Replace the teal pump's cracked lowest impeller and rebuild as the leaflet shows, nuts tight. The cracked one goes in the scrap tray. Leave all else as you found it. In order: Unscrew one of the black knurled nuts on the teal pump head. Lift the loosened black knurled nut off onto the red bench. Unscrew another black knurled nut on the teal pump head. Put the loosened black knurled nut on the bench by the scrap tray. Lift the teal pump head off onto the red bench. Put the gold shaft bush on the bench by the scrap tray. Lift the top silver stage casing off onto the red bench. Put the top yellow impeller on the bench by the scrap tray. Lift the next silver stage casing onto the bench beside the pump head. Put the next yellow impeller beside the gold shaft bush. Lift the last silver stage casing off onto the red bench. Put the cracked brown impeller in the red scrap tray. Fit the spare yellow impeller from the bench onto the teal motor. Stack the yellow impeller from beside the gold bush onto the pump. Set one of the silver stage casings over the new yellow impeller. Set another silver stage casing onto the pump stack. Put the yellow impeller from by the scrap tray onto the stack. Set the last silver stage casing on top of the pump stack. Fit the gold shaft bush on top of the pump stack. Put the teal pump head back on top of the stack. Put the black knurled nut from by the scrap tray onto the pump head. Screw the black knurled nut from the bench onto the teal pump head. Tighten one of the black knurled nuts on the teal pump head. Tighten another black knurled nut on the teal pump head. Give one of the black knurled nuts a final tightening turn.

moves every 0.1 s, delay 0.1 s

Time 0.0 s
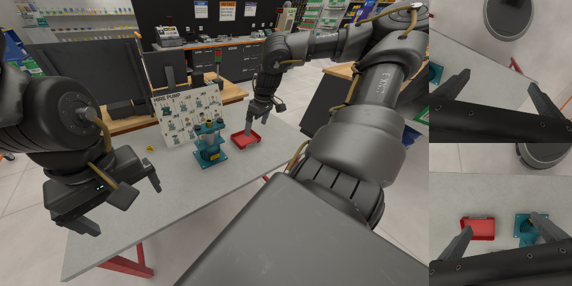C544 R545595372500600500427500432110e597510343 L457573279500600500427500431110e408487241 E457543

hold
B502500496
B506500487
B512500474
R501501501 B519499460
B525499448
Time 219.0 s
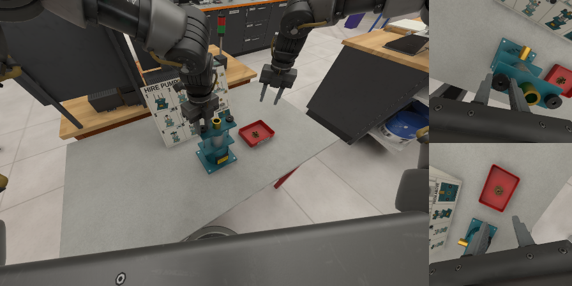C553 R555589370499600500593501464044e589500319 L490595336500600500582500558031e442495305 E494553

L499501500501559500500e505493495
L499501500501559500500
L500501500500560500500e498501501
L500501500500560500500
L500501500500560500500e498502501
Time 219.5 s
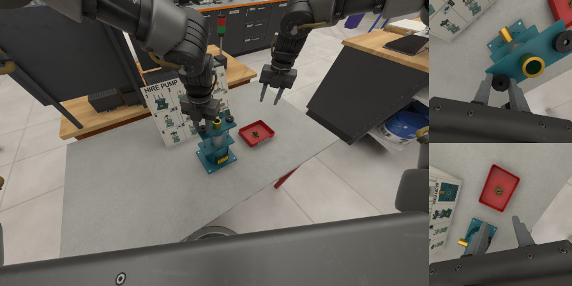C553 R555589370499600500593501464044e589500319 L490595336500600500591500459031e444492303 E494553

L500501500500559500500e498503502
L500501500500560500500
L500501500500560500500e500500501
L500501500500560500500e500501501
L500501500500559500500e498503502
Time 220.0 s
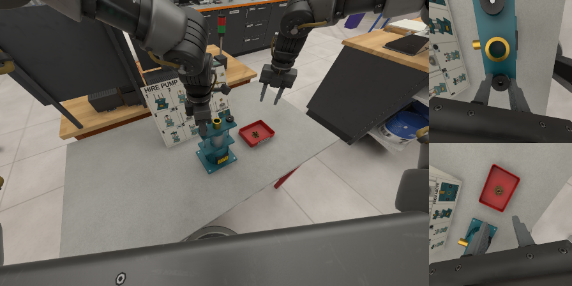C553 R555589370499600500593501464044e589500319 L490595336500600500511500401031e444492303 E494553

L500501500500560500500e500501501
L500501500500560500500e500502502
L500501500500558500500
L500501500500550500500
L500501500500540500500
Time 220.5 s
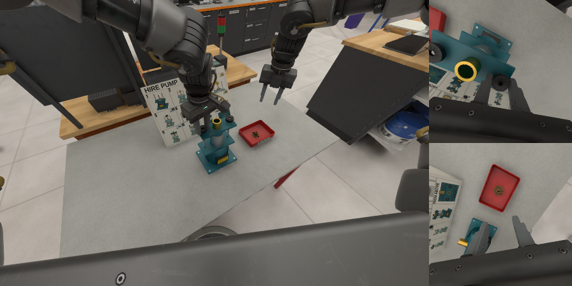C553 R555589370499600500593501464044e589500319 L490595337500600500420500440031e444492303 E494553

L500501499500523500500
hold
hold
hold
L500500500500500500500
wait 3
L500500500500500500515
L500500500500500500510
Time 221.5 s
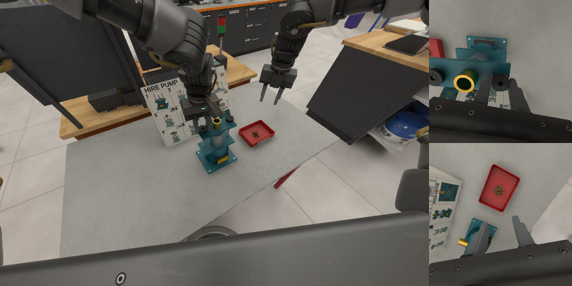C553 R555589370499600500593501464044e589500319 L490595337500600499407500464031e446490301 E494553

hold
hold
hold
hold
L500500499500499500500
L500500499500488500500
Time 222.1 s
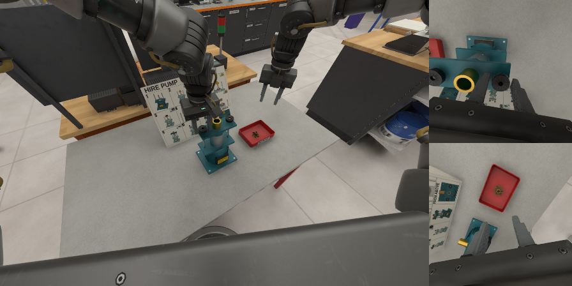C553 R555589370499600500593501464044e589500319 L490595337500600499407500464041e446490301 E494553

L500500499500474500500
L500500499500459500500
L500500500500449500500
L500500500500442500500
L500500500500441500500
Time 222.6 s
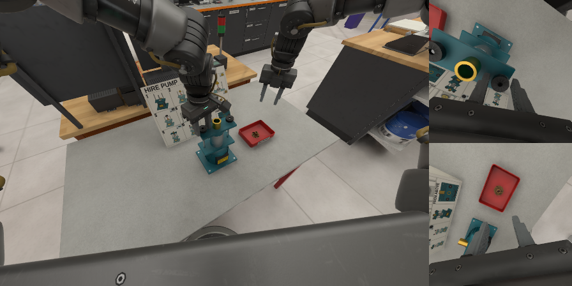C553 R555589370499600500593501464044e589500319 L490595336500600500436500423041e443493304 E494553

L500500500500440500500
L500500500500441500500e494509506
L500500500500440500500
L500500500500441500500
L500500499500440500500
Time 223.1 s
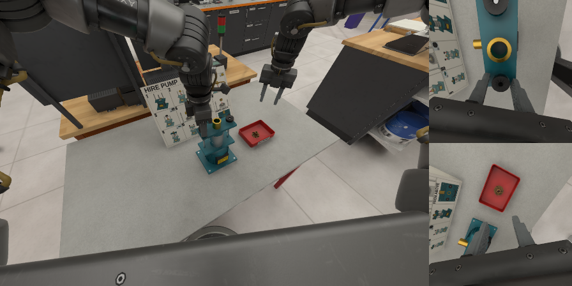C553 R555588370499600500593501464044e589500319 L490595336500600500534500406041e439498308 E494553

L500500500500441500500
L500500500500440500500e496510506
L500500500500440500500
L500500499500440500500
L499500500500440500500
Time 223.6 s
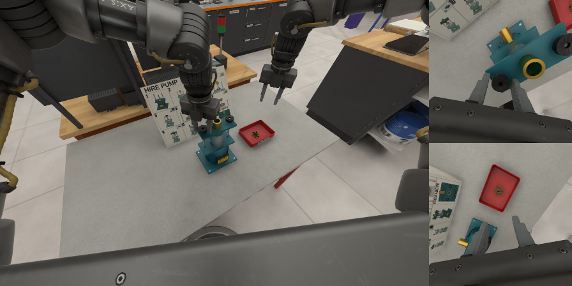C553 R555589370499600500593501464044e589500319 L490595336500600500598500482041e436504311 E494553

L499500500500441500500e498509505
L500500500500441500500e501500500
L500500499500441500500
L500500499500440500500e502497498
L500500500499440500500
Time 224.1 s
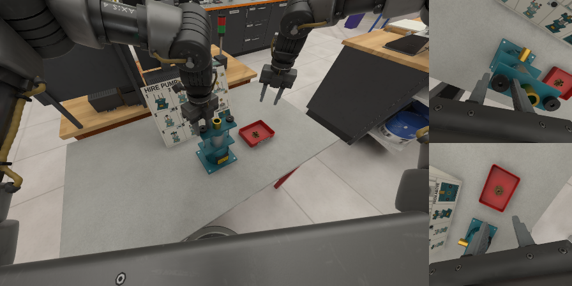C553 R555589370499600500593501464044e589500319 L490595336500600501566500576041e435507313 E494553

L500500500499440500500e502497499
L500500500500440500500e500500500
L500499500500441500500e500499500
L500500499500441500500e499500500
L500500499500442500500
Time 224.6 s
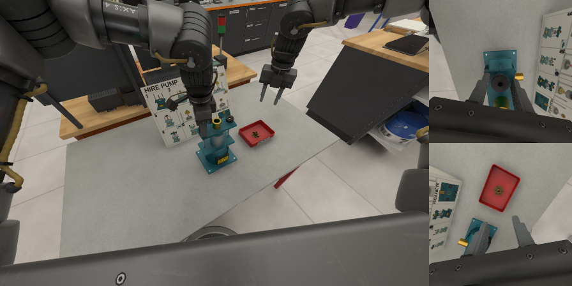C553 R555589370499600500593501464044e589500319 L490595336499600500467500594041e436507313 E494553

L500500500500448500500e498505502
L500500500500457499500e499500500
L499500500500473500500
hold
hold
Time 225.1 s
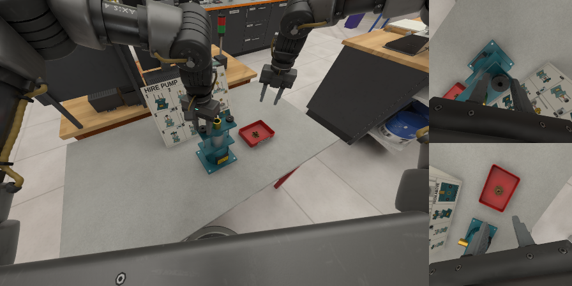C553 R555589370499600500593501464044e589500319 L490595336500600500409500542041e435508313 E494553

L501499500500500500479
hold
L500500500
hold
L500500500500501500500
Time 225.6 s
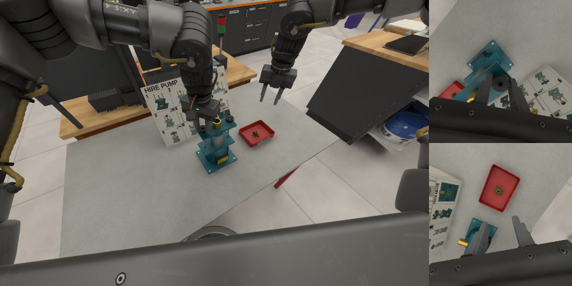C553 R555589370499600500593501464044e589500319 L490595336500600500408500540031e435508313 E494553

L500500500500512500500e501495497
L500500500500526500500
L500500500500541500500
L500500500500551500500e503489494
L500500500500558500500
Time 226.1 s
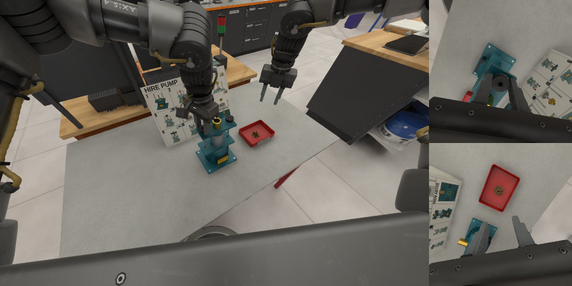C553 R555588370499600500593501464044e589500319 L490595336500600500432500573031e436506312 E494553

L500500500500560500500
L500500500500560500500e505488493
L500500500500559500500
L500500500500559500500
L500500500500560500500e507488492
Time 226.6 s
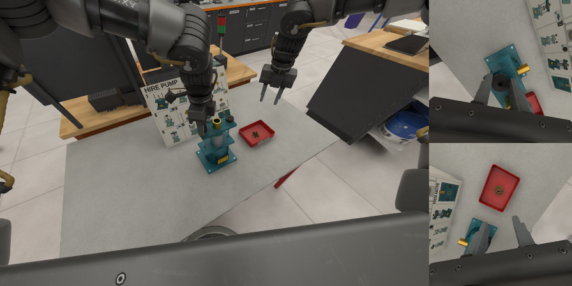C553 R555588370499600500593501464044e589500319 L490595337500600500528500596031e439500309 E494553

L500500500500560500500
L500500500500560500500
L500500500500559500500e509489492
L500500499500560500500
L500500499501560500500e506493495
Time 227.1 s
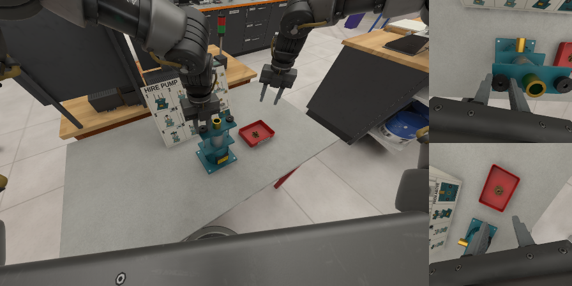C553 R555589370499600500593501464044e589500319 L490595337500600500597500524031e442494305 E494553

L500500499500559500500
L500500499500559500500e501500499
L500500499500559500500e500501500
L500500499500560500500e498502502
L500500499500560500500
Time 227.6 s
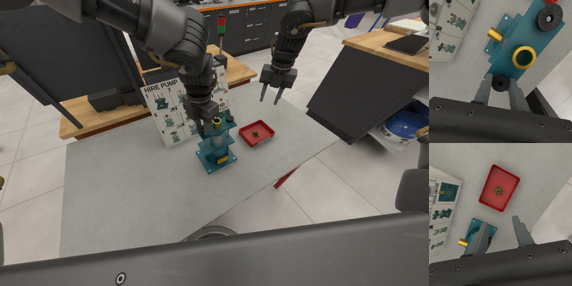C553 R555589370499600500593501464044e589500319 L490595336500600500570500428031e444492303 E494553

L500500500500559500500e500501501
L500500500500560500500e499502501
L500500500500560500500e498502501
L500500500501559500500e499501501
L500500500500559500500
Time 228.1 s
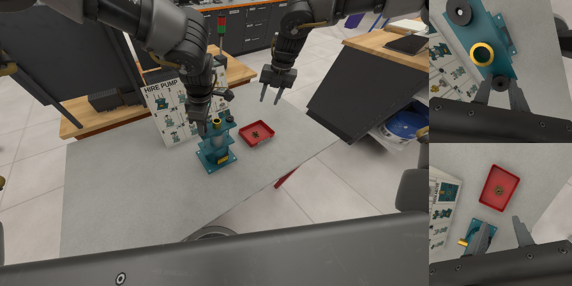C553 R555589370499600500593501464044e589500319 L490595336500600500473500404031e444492303 E494553

L500500500500559500500e500500500
L500500500501553500500
L500500500500542500500
L500500500500526500500
L500500500500511500500
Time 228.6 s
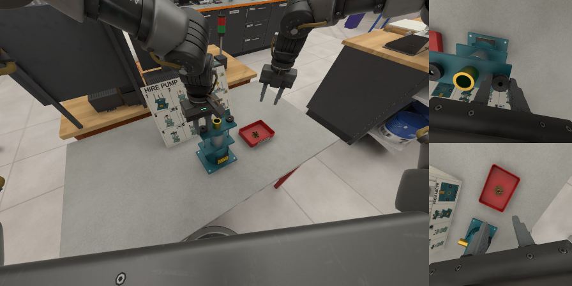C553 R555589370499600500593501464044e589500319 L490595336500600499409500459031e445492303 E494553

hold
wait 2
L500500500500500500515
L500500500500500500510
hold
hold
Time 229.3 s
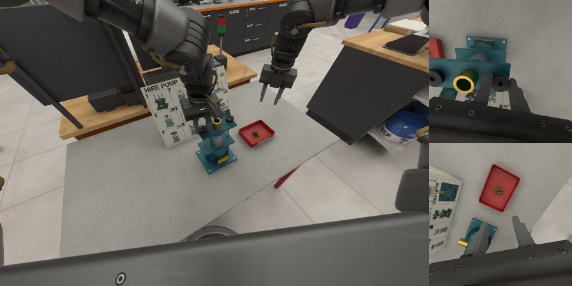C553 R555589370499600500593501464044e589500319 L490595336500600499407500464036e446491302 E494553

L500500500500495500500
L500500499500482500500
L500500499500467500500
L499500500500453500500
L499500500500444500500
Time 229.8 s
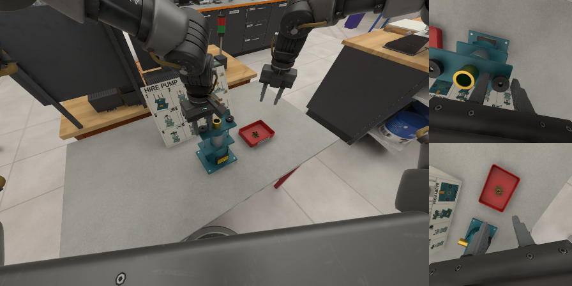C553 R555589370499600500593501464044e589500319 L490595336500600499417500444041e444492303 E494553

L499500500501441500500
L500500500501440500500
L500500500500440500500
L500500500500440500500
L500500500500441500500
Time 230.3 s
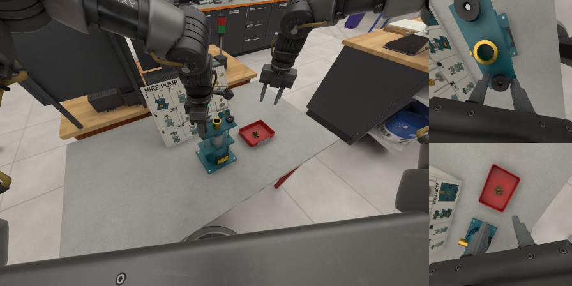C553 R555589370499600500593501464044e589500319 L490595336500600500504500400041e439498308 E494553

L500500500500441500500
L500500500500440500500e495510506
L500500500500440500500
L500500500500441500500
L500500500500441500500
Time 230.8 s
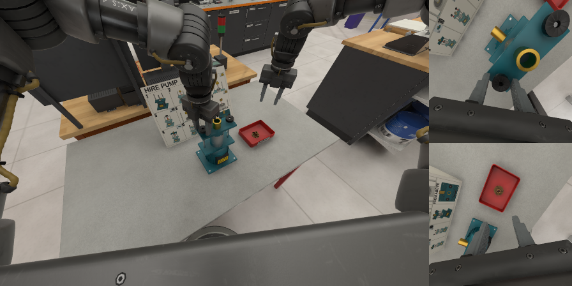C553 R555589370499600500593501464044e589500319 L490595336500600500588500453041e436504311 E494553

L500500499500440500500e497510505
L500500499500441500500e500501500
L500500499500441500500
L500500500500441500500e501499500
L500500500500440500500e501499500
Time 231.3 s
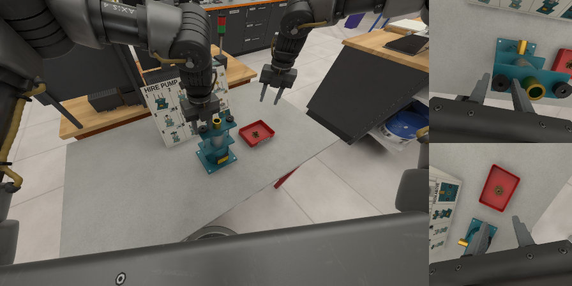C553 R555588370499600500593501464044e589500319 L490595336500600500586500552041e435507313 E494553

L500500500500440500500e502496498
L500500499500440500500e501499499
L500499499500441500500e500502501
L500500500500440500500e500500500
L500500500500441500500
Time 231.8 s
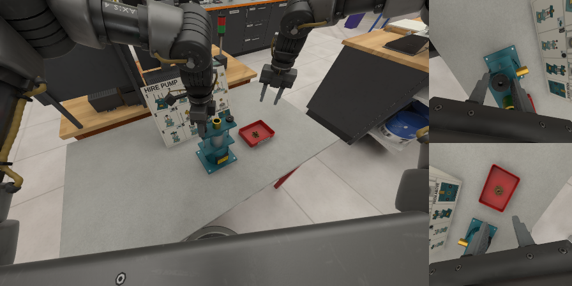C553 R555589370499600500593501464044e589500319 L490595336499600500498500600041e435507313 E494553

L500500500500441500500e500498499
L500500500500444499500e499499500
L499500500500452499500
L499500499500465500500
L500500500500482500500
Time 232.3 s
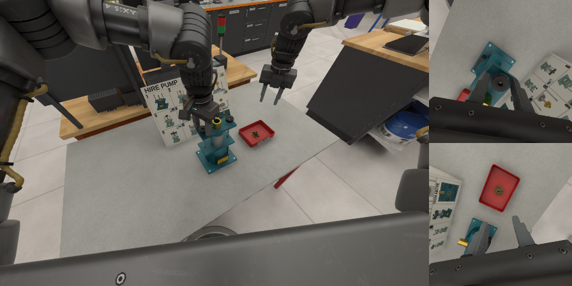C553 R555589370499600500593501464044e589500319 L490595336500600500416500554041e435508313 E494553

hold
hold
L500499499500501500479
hold
hold
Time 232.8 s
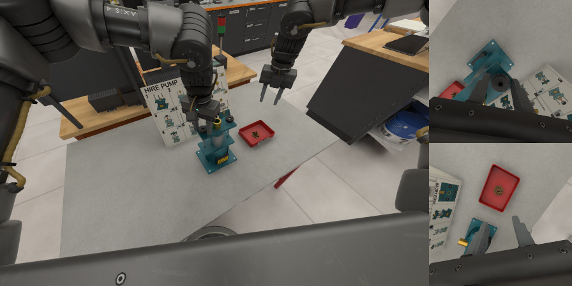C553 R555589370499600500593501464044e589500319 L490595336500600500408500540041e435509314 E494553

L500500500
L500500500500505500500
L500500500500518500500
L500500500500533500500e503492496
L500500500500547500500
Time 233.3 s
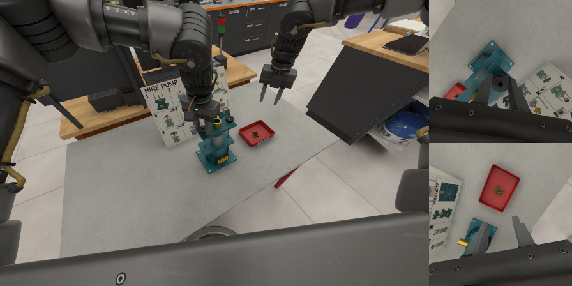C553 R555589370499600500593501464044e589500319 L490595336500600500413500549031e435509314 E494553

L500500500500555500500
L500500500500559500500e505487493
L500500500500560500500
L500500500500560501500
L500500500500559501500
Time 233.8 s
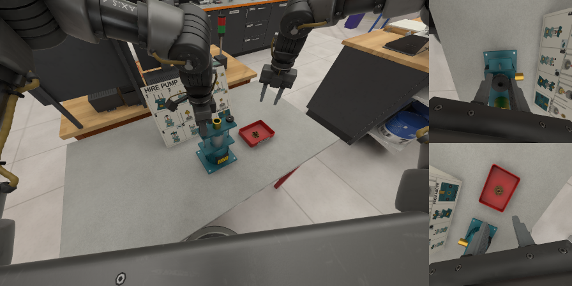C553 R555589370499600500593501464044e589500319 L490595336500600500487500599031e437503311 E494553

L500500500500560500500e507488492
L500500500500560500500
L500500499500560500500
L500500499500560500500
L500500499500560500500e509488492
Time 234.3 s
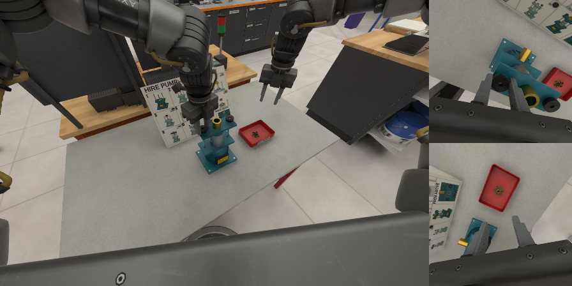C553 R555588370499600500593501464044e589500319 L490595337500600500579500562031e440497307 E494553

L500500499500560500500
L500500499501559500500
L500500499501560500500e505495495
L500500499500560500500
L500500499500560500500e501500500
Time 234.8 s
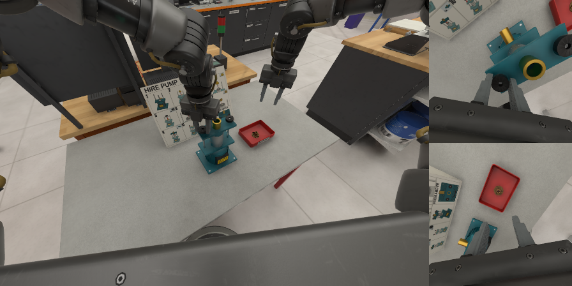C553 R555589370499600500593501464044e589500319 L490595336500600500593500463031e443493303 E494553

L500500499500559500500e500500501
L499500499500559500500e499502502
L499500499500560500500
L499500499500559500500e501500500
L499500499501559500500e499502502
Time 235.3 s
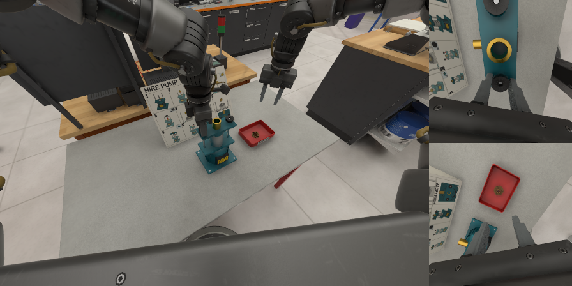C553 R555589370499600500593501464044e589500319 L490595336501600500514500401031e444492303 E494553

L499500500501559500500e499502501
L499500500501560500500e500502501
L499500500501556500500
L499500500501548500500
L499500500501535500500
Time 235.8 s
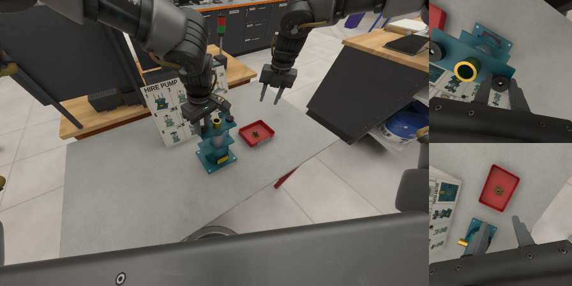C553 R555588370499600500593501464044e589500319 L490595336500600499423500436031e444492303 E494553

L500500500500518500500
L500500500500506500500
hold
hold
L500500500500500500515
L500500500500500500510
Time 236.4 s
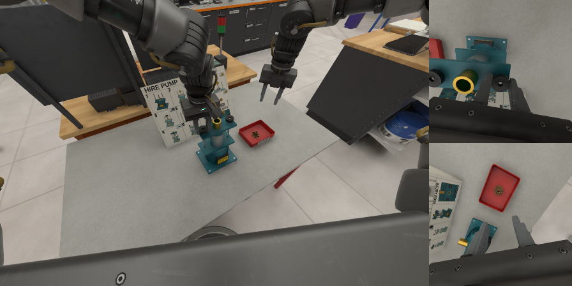C553 R555588370499600500593501464044e589500319 L490595336500600499407500464031e446491302 E494553

hold
hold
L499500500500499500500
L499500500500489500500
L500500500500475500500
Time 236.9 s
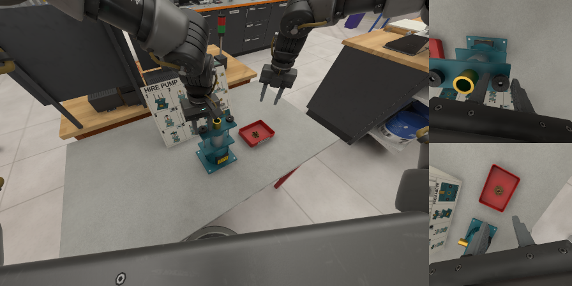C553 R555589370499600500593501464044e589500319 L490595336500600499407500464041e446491302 E494553

L500500500500459500500
L500500500500448500500
L500500500500442500500
L500500500500440500500
L500500500500440500500
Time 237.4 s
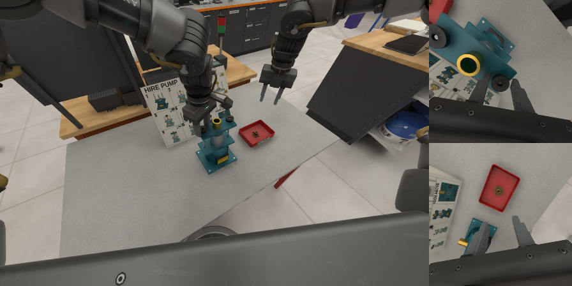C553 R555588370499600500593501464044e589500319 L490595336500600499453500412041e442495305 E494553

L500500500500440500500
L500500500500440500500
L500500499500440500500
L500500500500441500500e496509506
L500500500500441500500
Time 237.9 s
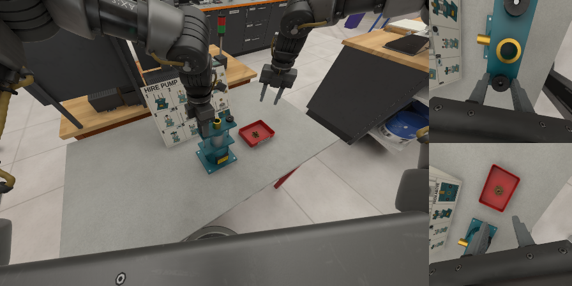C553 R555588370499600500593501464044e589500319 L490595336501600500554500416041e437501310 E494553

L500499500500441500500
L500500499500440500500
L500500500500441500500
L500501500500441500500e499509504
L499500500500441500500e502500500
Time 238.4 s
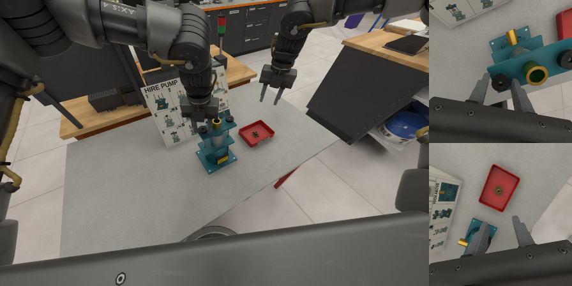C553 R555589370499600500593501464044e589500319 L490596336501600500600499503041e435507313 E494553

L500500499500440500500
L500499499500440500500e502499500
L500500499499440500500e501500500
L499500500499441500500e501499499
L500500500500441500500e501500500
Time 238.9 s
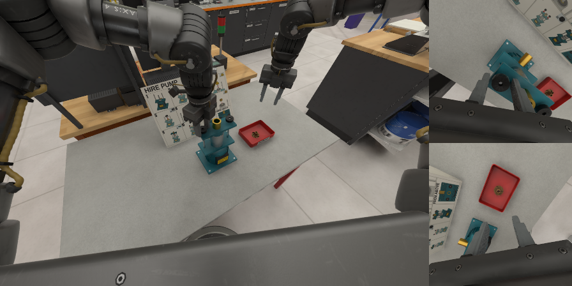C553 R555589370499600500593501464044e589500319 L490596336500600501548500588041e435508313 E494553

L500500500500441500500
L500500500500441500500e501499500
L500501499500441500500
L500499500500441500500e501497498
L500500499500448499500e500498499
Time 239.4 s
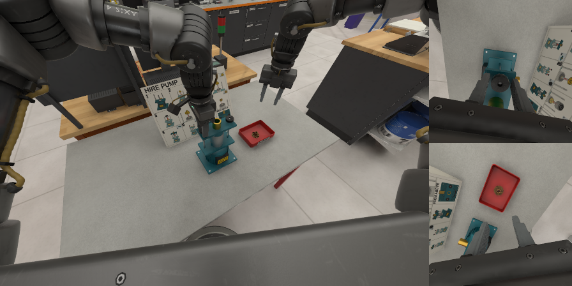C553 R555589370499600500593501464044e589500319 L490596336499600500449499586041e436508313 E494553

L499499500500458500500
L500500500500474500500
L500500500
L500500500500498500500
L500500500500500500479
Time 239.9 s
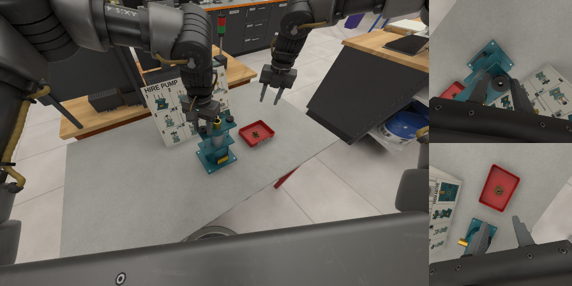C553 R555589370499600500593501464044e589500319 L490596336500600500409500540041e435509314 E494553

hold
hold
hold
L500499499500501500500
L500499499500511500500
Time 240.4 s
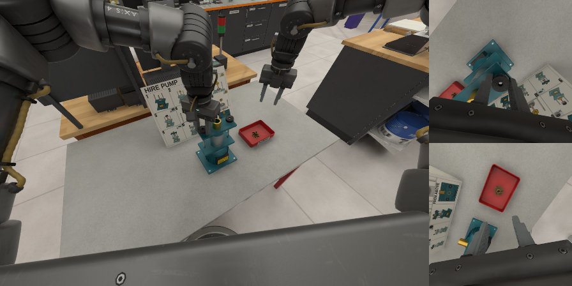C553 R555589370499600500593501464044e589500319 L490596336500600500408500540031e435509314 E494553

L500499499500525500500
R500499499 L500499499500541500500e503491495
L500500500500552500500
L500500500500558500500
L500500500500559500500e505487493
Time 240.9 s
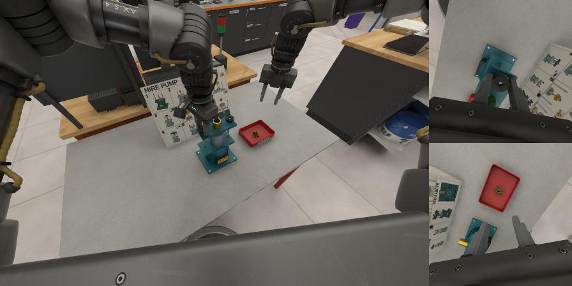C553 R555588370499600500593501464044e589500319 L490595336500600500440500580031e436506312 E494553

L500500500500559500500
L500500500500560500500
L500500500500560500500
L500500500500559500500e508487492
L500500500500559500500
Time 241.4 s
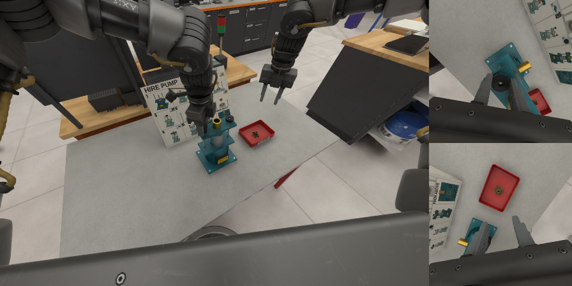C553 R555588370499600500593501464044e589500319 L490596336500600500538500592031e438500309 E494553

L500500500500560500500
L500500500501560500500
L500500500501560500500e510488491
L500500500501559500500
L500500500501559500500e506494495
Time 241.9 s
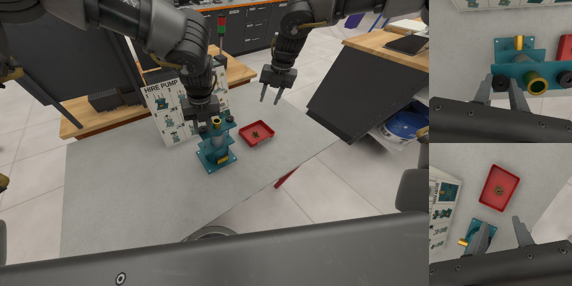C553 R555589370499600500593501464044e589500319 L490596336500600500599500513031e443494305 E494553

L500500500500560500500
L500500500500560500500e499500500
L500500500500560500500
L500500500500559500500e499501501
L500500500500560500500e499501501
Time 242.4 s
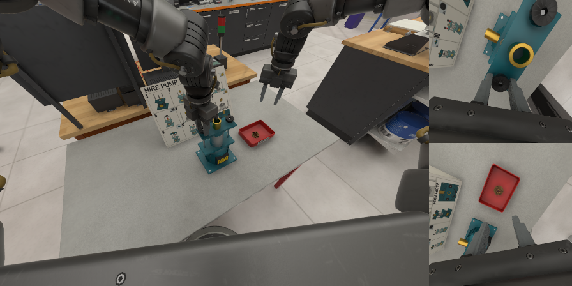C553 R555589370499600500593501464044e589500319 L490596336500600500562500422031e444492303 E494553

L500500500500560500500e498502501
L500500500501559500500e498502501
L500500500501559500500
L500500500500560500500e500499500
L500500500500560500500
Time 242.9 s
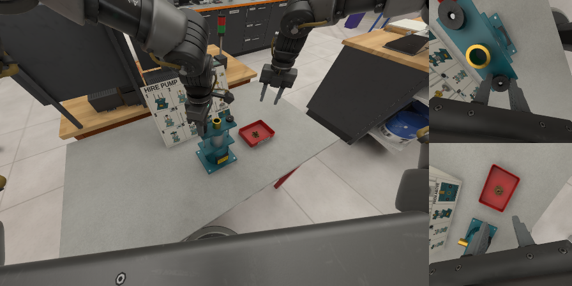C553 R555588370499600500593501464044e589500319 L490596336500600499464500407031e444493303 E494553

L500500500500552500500e503497498
L500500499501542500500
L500500499500526500500
L500500499500512500500
hold
